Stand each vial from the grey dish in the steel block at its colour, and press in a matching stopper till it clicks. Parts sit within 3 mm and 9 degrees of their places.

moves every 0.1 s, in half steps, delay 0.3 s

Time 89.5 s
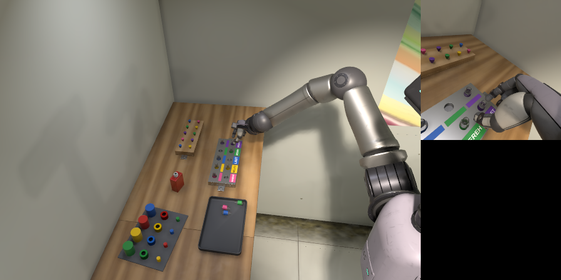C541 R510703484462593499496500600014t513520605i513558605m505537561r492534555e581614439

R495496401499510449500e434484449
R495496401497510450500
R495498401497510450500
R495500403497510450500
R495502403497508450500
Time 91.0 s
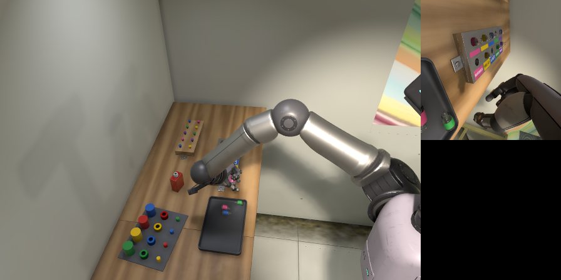C541 R509705427561579490516500599014t513520605i512558605m505537562r492534556e539622407

hold
hold
hold
hold
R503506493488500502500e509498517
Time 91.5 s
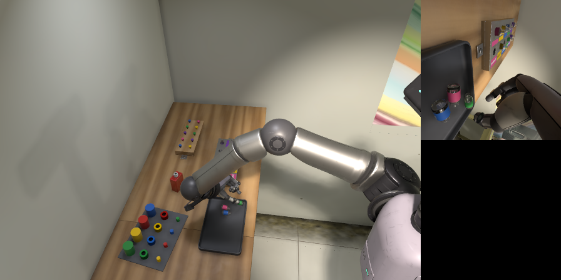C541 R509708422570570487519500598014t513520605i512558605m505537562r492534556e534629403

R506512489476500504500
R506520489474500505500
R505520491480500504500
R502516487
R499508482
R498502478
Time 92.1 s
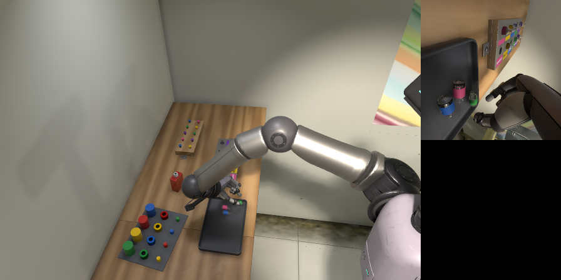C541 R510711421568570479518511598014t513520605i512558605m505537562r492534556e536630407

R498500476
R498500476
R498500476
R498500476
R500502476
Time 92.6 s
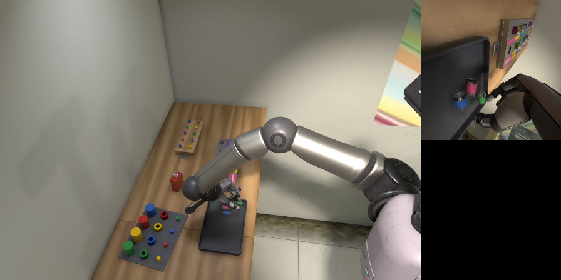C541 R509712417568570477518514597015t513520605i512558605m505537562r492534556e535630405

R500502476i501500501
R498498478
R500488486504500501500
R499478496508500501500e501490496
R500474514518500497500e499496494
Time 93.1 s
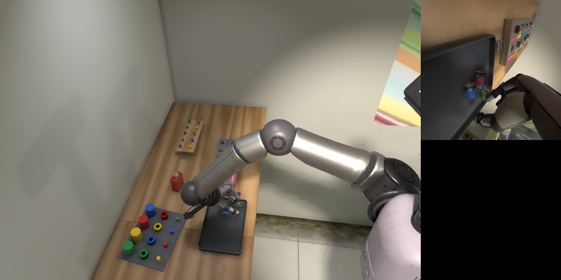C541 R509712413568570477518514597014t513520605i513558605m505537562r492534556e534630403

R499474527526500495500
R498482525522500496500
R500490514
R501496504506500499500
hold
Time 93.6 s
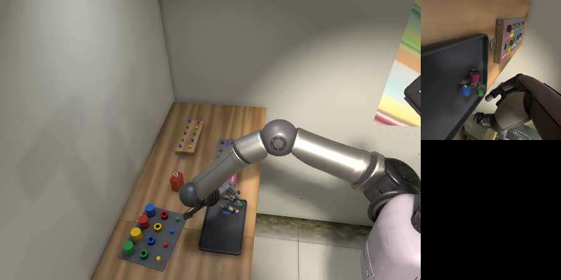C541 R508709415569571484518504598014t513520605i513558606m505537562r492534556e534629401

hold
hold
R504476509499500496500t500503499i500496499
R505462519498502490500t500508498i500491498m500500498r500500498
R507480525498502486500t500503499i500497499m500499500r500499500
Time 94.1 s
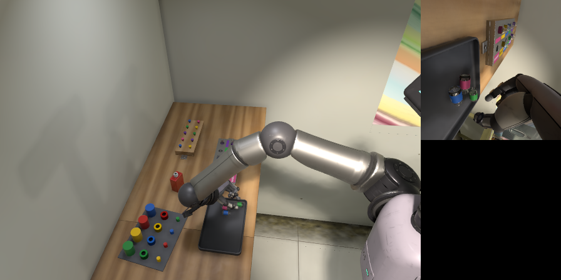C541 R508708416570571487518500598014t513520605i513558606m505537562r492534556e533630401

R508516523498502486500t500505499i500495499m500500499r500500499
R507532515498502490500t500504499i500496499m500500497r500500498
Rm500500497
Rt499497501i499504501m500500502r500500501
Rm500500502
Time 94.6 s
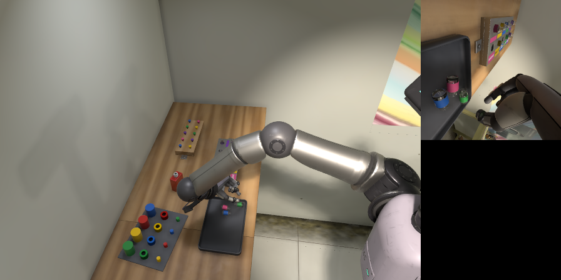C541 R509707420575565485519500598004t513527603i513551604m505537561r492534554e533632402

hold
Rt500498501m500500501
R501502496494500501500i500501500
R502512489482500503500m500500501
R504520487474500505500
R505524491479500506500
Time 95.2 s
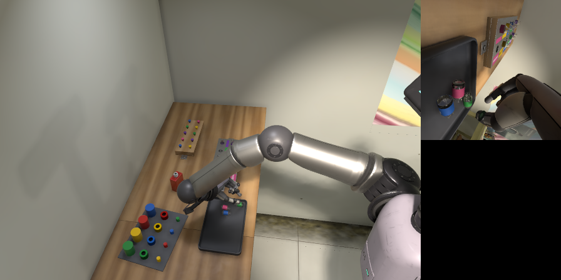C541 R509708420575564485520500598009t512524604i513554605m505537561r492534555e533634402

R503520491486500502500
R502512487
R499506482
R498500478
R498500476e500504498
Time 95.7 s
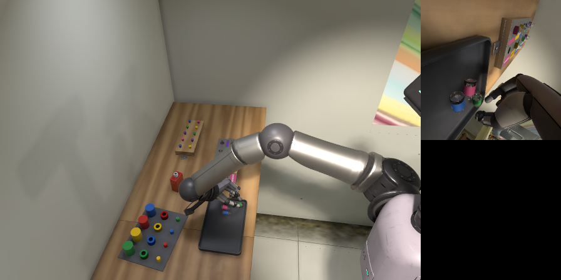C541 R510712419573564477520513597009t512524605i513555605m505537562r492534555e533635404

R498500476e499502496
R498500476
R498500476
R498494480
R498484488504500501500
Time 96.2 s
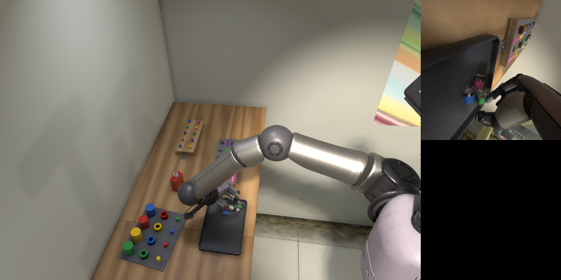C541 R509713415574564476520513597010t512524605i512555605m505537562r492534555e533635403

R498476502512500500500
R499472516524500496500
R500476522526500495500
hold
R501492508510500498500
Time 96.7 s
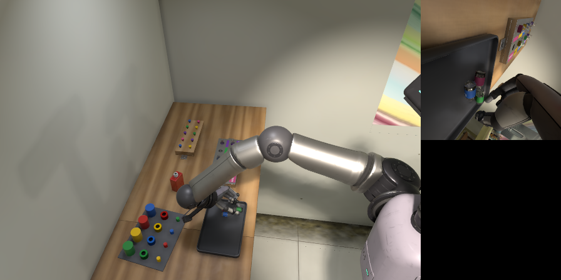C541 R508711413574564479520510598009t512524605i513555605m505537562r492534555e532634401

hold
hold
hold
R501516492500506500500
R500532488500512500500
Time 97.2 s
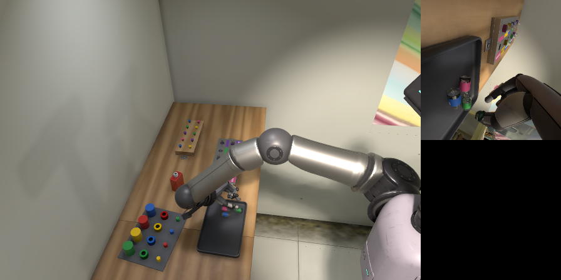C541 R508708416575564485520500598009t512524605i513555605m505537562r492534555e532634400

R500542488500514500500
R501540492
R501526496500506500500
hold
hold
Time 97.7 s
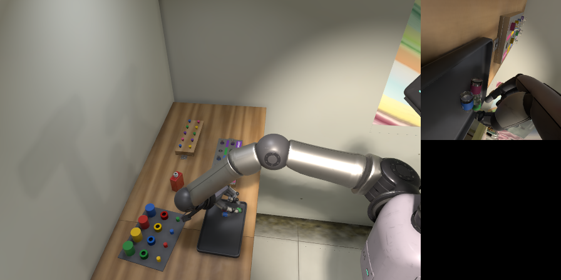C541 R508714414574564480526500597009t512524605i513555605m505537562r492534555e531640399

hold
hold
hold
hold
Rt500505500i500496500
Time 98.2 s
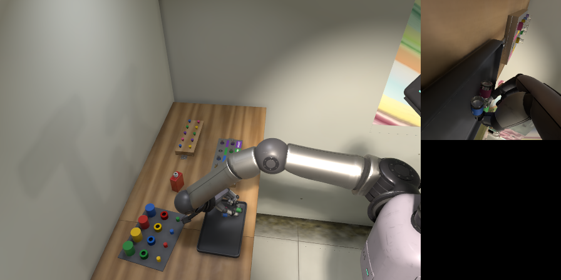C541 R508716414574564479527500596009t512524605i513555605m505537562r492534555e530641399

hold
Rt500505500i500496500
Ri500497500
Rt501504499i501496499
Rt501508497i501492497m500500498r500500498
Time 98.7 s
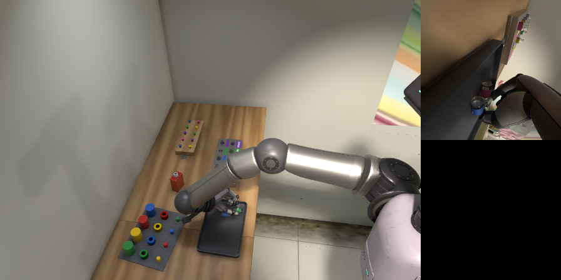C541 R508716414574564479527500596005t512527605i513552606m505537562r492534555e530641399

Rt501512496i502489496m500500497
Rt501511496r500500497
Rt501511497i502489497m500500497
Rm500500497r500500498
Rr500500498
hold
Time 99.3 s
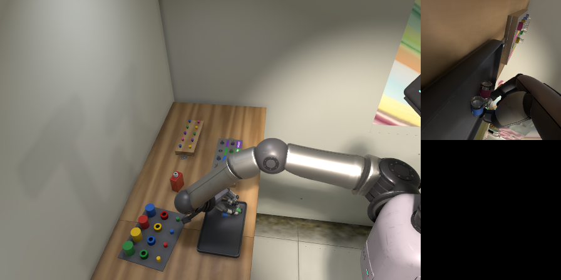C541 R508716414574564479527500596003t513528604i513551605m505537559r492534553e530641399

Rt501511496m500500497r500500498
hold
R502496498i501490496r500501498
R502482498t501509497i501491497m500500498r500501498
R502462500501498504500i501492497m500501498
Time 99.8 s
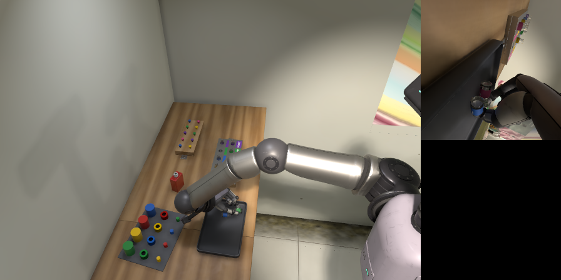C541 R508716414574564479527500596003t513528604i514551605m505537556r492534550e530641399

R499442508504494513500t501508498r500501498e521432517
R500430520507488527500i501493498
R497434539509482537500
R494444558508480543500t501508498
R492454570508480545500m500500501r500500501
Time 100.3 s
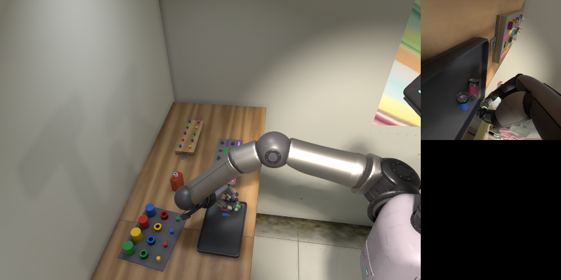C541 R508709416570569483524500597004t513528604i513551605m506538553r492536547e532633401

R491460577506480546500
R490466579504480546500e561436546
R490470581504480546500t500507498e564446550
R490478583504480546500
R490482583502480546500i501493498
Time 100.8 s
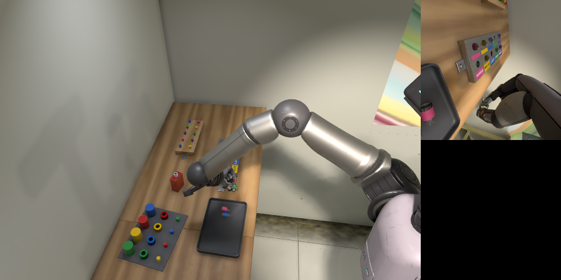C541 R505700430547588495511500599004t513528604i513551605m506538553r491536548e543615408

R490488583500480545500
R491492585498480545500
R491496585498480545500e565488556
R491500585498480545500
R491504585496480545500
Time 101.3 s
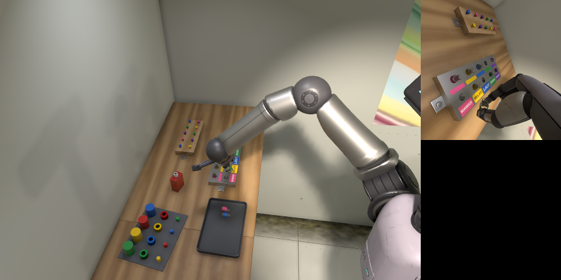C541 R502697448517598500496500600004t513528604i513551605m506538553r491536548e556607417

R491510585494480546500
R493514587492480546500e560526561
R491518585492478546500e558538565
R491522585490478545500
R490526583490480545500
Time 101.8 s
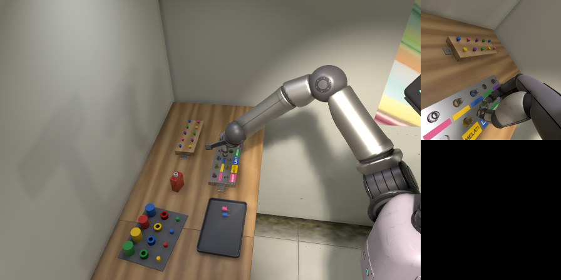C541 R499698465486599497482500598004t513528604i513551605m506538553r491536548e568609429

R493536574489482541500
R494540560489484539500
R499532539493488528500
R502518520
hold
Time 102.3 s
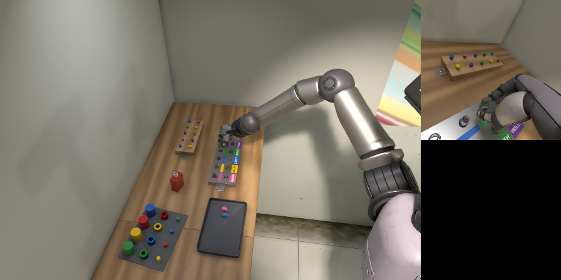C541 R496704481458590486469500595004t513528604i513551605m506538553r491536548e578621441

hold
hold
hold
R500504498
R502510498
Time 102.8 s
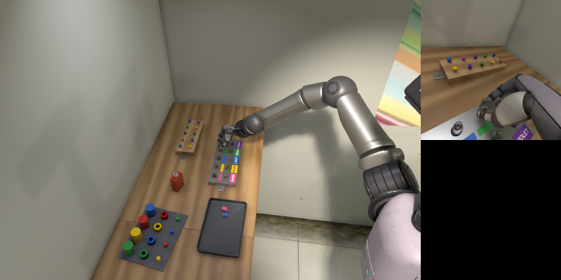C541 R496707484453587483466500594004t513528604i513551605m506538553r491536548e582627445

R502516498
R502516498
R502516498
R502516498
hold
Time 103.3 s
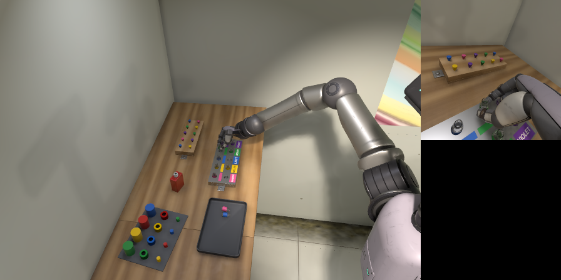C541 R496709484453587483466500594004t513528604i513551605m506538553r491536548e582629446

R502506498
hold
hold
hold
R502500498t501505499i501494499
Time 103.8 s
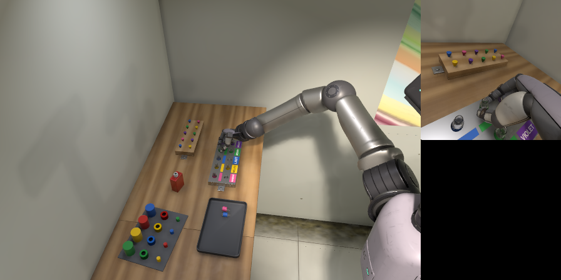C541 R496712484453587483466500594004t513528604i513551605m506538553r491536548e583631446

Rt500502500i500498500
Rt500499500i500501500
Rt500498500i500502500
R500496498t500496500i500503500
R500492498t500495500i500504500
R500478498t500493500m500498503r500499503
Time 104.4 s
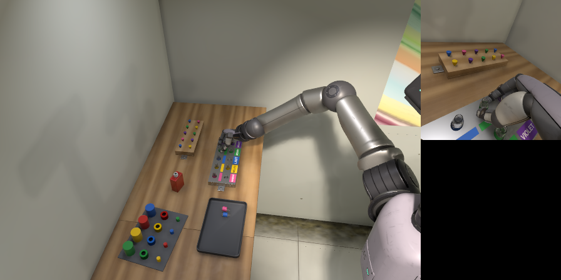C541 R497712484453587483466500594005t513527605i513553606m506538554r491536548e583632447

R500464498500498498500t500496500m500499503r500499504
R500456498501494494500m500499506r500499505
R498452498504488489500m500500505r500499505
R500454500506486487500
R498446500509482484500m500500503e359416379
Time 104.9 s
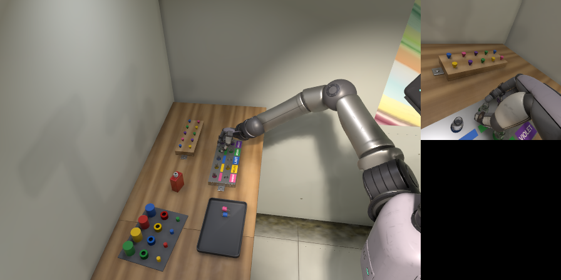C541 R496708484453587483465500594013t513521605i513557606m506537556r492535551e581627445

R494432501513476479500r500500501e354436363
R491422497514472475500
R491420494514470473500
R497436492512476476500
R499458494
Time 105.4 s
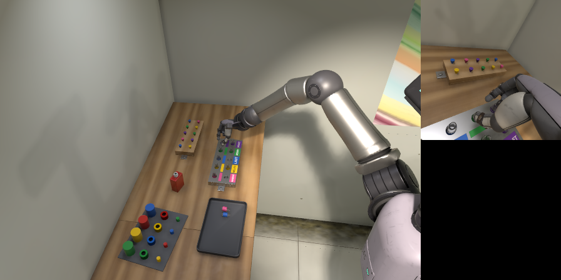C541 R496698484465592483454499589013t513521605i513557606m506536562r492534555e558612424

R501480496505492493500
hold
hold
R502498498500500500500
hold
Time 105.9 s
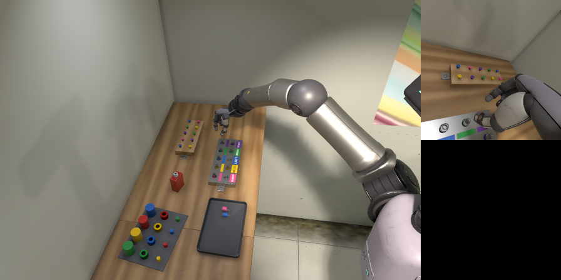C541 R496689484479596485443501582013t513521605i513557606m506536562r492534555e551610415

hold
hold
B501505500
B504516500
B507530499
B509542499
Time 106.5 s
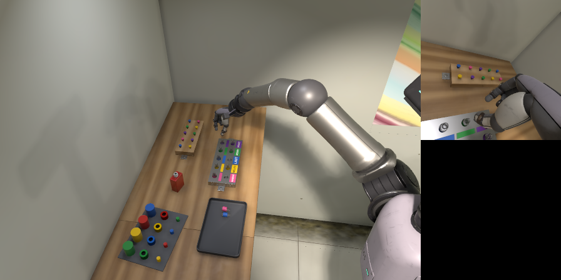C541 R496689484479596485443501582013t513521605i513557606m506536562r492534555e551610415

B511552498
B513559498
B515564498
B515565499
B515564499
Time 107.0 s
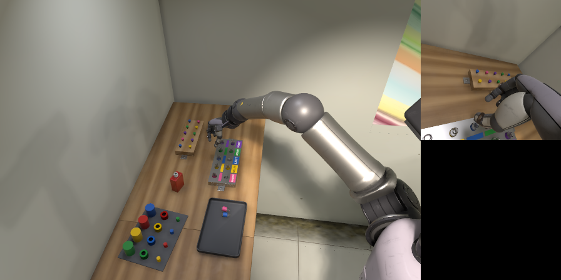C541 R488688463479597485443500582013t513521605i513557606m506536562r492534555e543610394

B513560498
B512553498
B510544499
B508533500
B505521499
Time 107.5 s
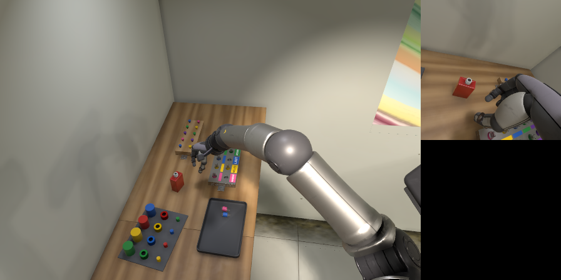C541 R476689433479597485444500583013t513521605i513557606m506536562r492534555e530610365

hold
hold
hold
hold
hold
